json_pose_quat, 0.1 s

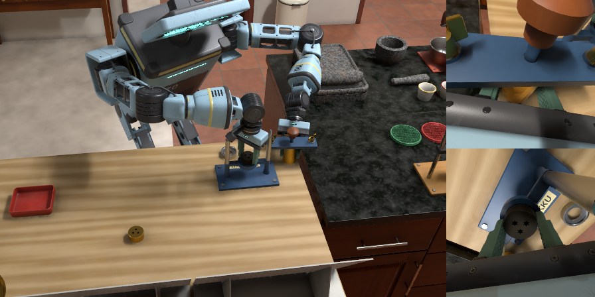R 566 -9 96, -1 -1 -100, -96 -29 1, 47. L 595 161 40, 60 -63 -49, -73 -68 -1, 47. Base. Camera 1491 -806 1240, -59 44 -67, 59 81 2
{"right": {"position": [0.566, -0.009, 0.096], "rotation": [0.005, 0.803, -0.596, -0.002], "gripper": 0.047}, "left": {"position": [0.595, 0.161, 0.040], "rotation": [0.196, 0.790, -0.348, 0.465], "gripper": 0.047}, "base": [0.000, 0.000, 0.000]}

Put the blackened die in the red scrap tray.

{"right": {"position": [0.562, -0.007, 0.130], "rotation": [0.002, 0.803, -0.596, 0.000], "gripper": 0.037}, "left": {"position": [0.594, 0.161, 0.044], "rotation": [0.197, 0.789, -0.348, 0.467], "gripper": 0.037}}
